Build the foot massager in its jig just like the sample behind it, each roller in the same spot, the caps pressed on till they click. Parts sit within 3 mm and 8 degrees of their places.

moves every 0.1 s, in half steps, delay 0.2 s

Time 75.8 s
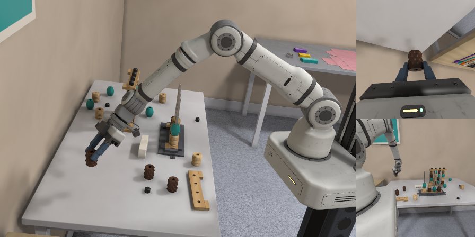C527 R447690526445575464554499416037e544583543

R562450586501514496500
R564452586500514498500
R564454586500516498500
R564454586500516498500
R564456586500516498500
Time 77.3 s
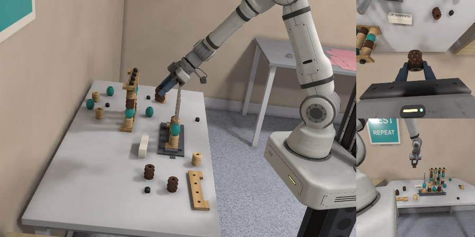C527 R499655594436576489516499401037e589543565

R569484581502516502500
R557504569502514502500
R538530547502510502500
R519544528
R508542512500502500500
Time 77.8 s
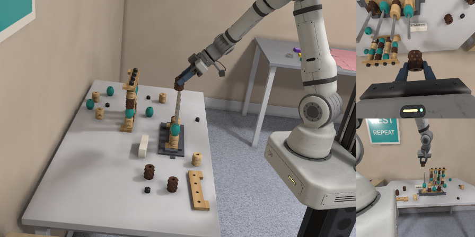C527 R516652614433574499502500400037e601540569

R502526502
R500510500
R500502500
hold
hold
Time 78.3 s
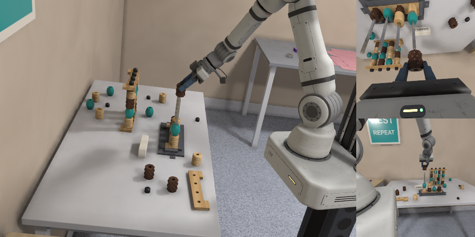C527 R518659616433574500500501400037e598543574

R502508500
R502518500498500500500
R502524500
R500526500
R500542500
R500562500
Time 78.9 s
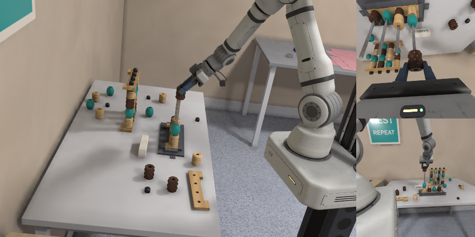C527 R518663616433574499500500400037e596544576

R500582500
R500594500
R500590500
R500574500
R502554500
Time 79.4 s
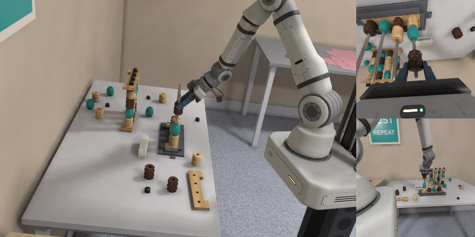C527 R518680616433574499500499400037e587554586

R502536498
R502518500
hold
hold
hold
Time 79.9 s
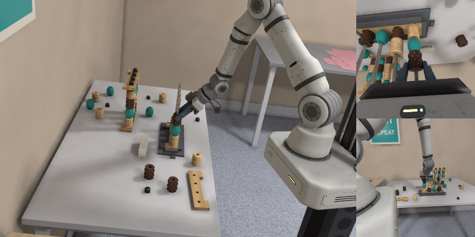C527 R518693616433574499500500400037e581563593

hold
R500500500500500500520
hold
hold
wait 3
R508494499
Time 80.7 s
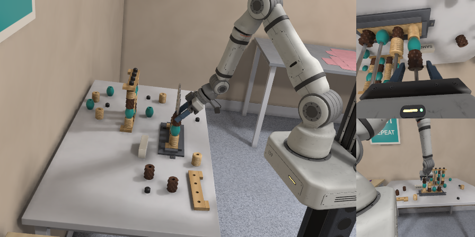C527 R518693616433574500500500400057e581563593

R522488500
R536478500
R545468500
R541450499
R524426500
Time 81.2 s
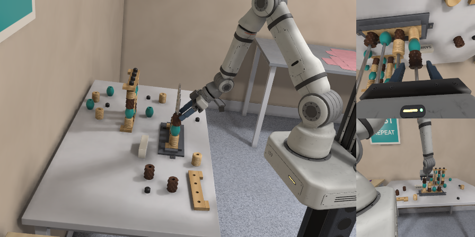C527 R522691616433574500500500400057e584560592

R508408501500500498500
R496404499
R490412500
R486426500
R486442500
